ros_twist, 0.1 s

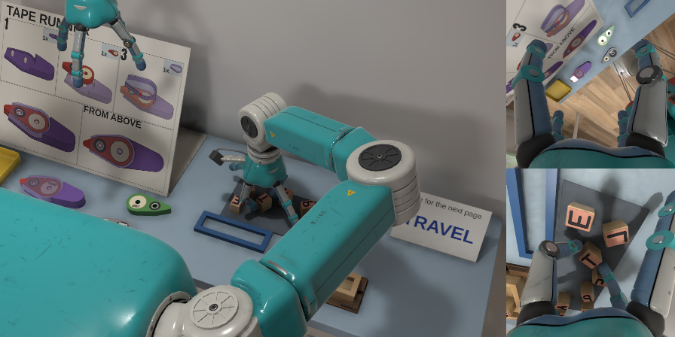R 499 -166 830, 0 0 -100, 86 -51 0, 33, tips 0 -23 123, 96 0 109, 0 23 123, -96 0 108. L 451 105 1140, 0 0 -100, 0 -100 0, 126, tips 0 73 123, 73 0 123, 0 -73 123, -73 0 123. Camera -290 -435 1809, 64 24 -73, 35 -94 0

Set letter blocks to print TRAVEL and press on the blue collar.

right_twist: {linear: {x: 0.000, y: 0.000, z: 0.000}, angular: {x: 0.00, y: 0.00, z: 0.00}}
right_gripper: {position: 0.027}
right_thumb: {thumb_x: 0.000, thumb_y: 0.061, thumb_z: 0.000}
right_index: {index_x: 0.000, index_y: 0.000, index_z: 0.000}
right_middle: {middle_x: 0.000, middle_y: -0.044, middle_z: 0.000}
right_ring: {ring_x: 0.000, ring_y: 0.000, ring_z: 0.000}
left_twist: {linear: {x: 0.000, y: 0.000, z: 0.000}, angular: {x: 0.00, y: 0.00, z: 0.00}}
left_gripper: {position: 0.126}
left_thumb: {thumb_x: 0.000, thumb_y: 0.000, thumb_z: 0.000}
left_index: {index_x: 0.000, index_y: 0.000, index_z: 0.000}
left_middle: {middle_x: 0.000, middle_y: 0.000, middle_z: 0.000}
left_ring: {ring_x: 0.000, ring_y: 0.000, ring_z: 0.000}
